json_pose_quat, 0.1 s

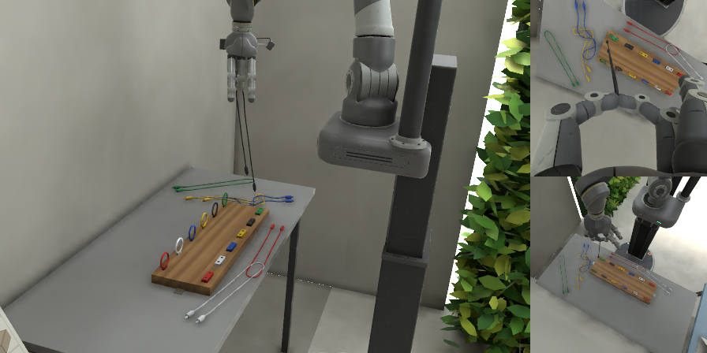R 477 -128 469, 0 0 -100, -40 92 0, 0, tips 0 -10 159, 30 100 174, 0 7 161, -30 100 174. Base. Camera -93 1482 851, 26 -89 -37, -95 -30 6
{"arm": {"position": [0.477, -0.128, 0.469], "rotation": [0.000, -0.202, 0.979, -0.001], "gripper": 0.000, "thumb": [0.000, -0.010, 0.159], "index": [0.030, 0.100, 0.174], "middle": [0.000, 0.007, 0.161], "ring": [-0.030, 0.100, 0.174]}, "base": [0.000, 0.000, 0.000]}

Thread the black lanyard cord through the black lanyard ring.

{"arm": {"position": [0.502, -0.077, 0.471], "rotation": [-0.001, -0.181, 0.983, 0.003], "thumb": [0.000, 0.015, 0.138], "index": [0.030, 0.100, 0.175], "middle": [0.000, -0.031, 0.125], "ring": [-0.030, 0.100, 0.175]}}
